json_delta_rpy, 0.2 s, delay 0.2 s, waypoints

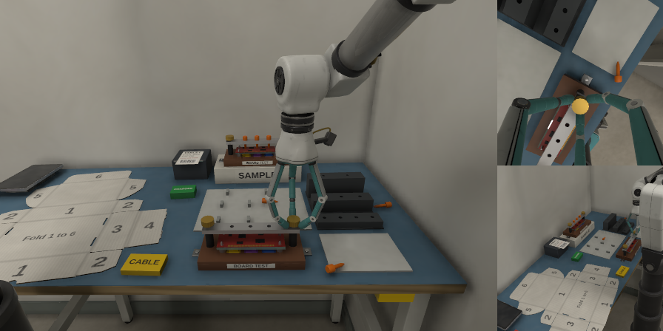R 282 -467 82, 0 0 -100, -100 -4 0, 22, tips 0 -17 199, 15 9 199, -15 9 199. Base. Camera -218 -435 435, 91 11 -41, 10 -99 -4

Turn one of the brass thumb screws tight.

{"arm": {"position": {"x": 0.1, "y": -1.0, "z": 1.0}, "rotation": {"roll": -0.6, "pitch": -0.1, "yaw": -60.4}, "grip": 0.04, "thumb": {"thumb_x": 0.0, "thumb_y": 9.4, "thumb_z": -3.1}, "index": {"index_x": -14.2, "index_y": -7.8, "index_z": -5.2}, "middle": {"middle_x": 12.9, "middle_y": -9.5, "middle_z": -5.5}}, "base": {"forward": -0.1, "left": -0.1, "turn_left": 0.0}}
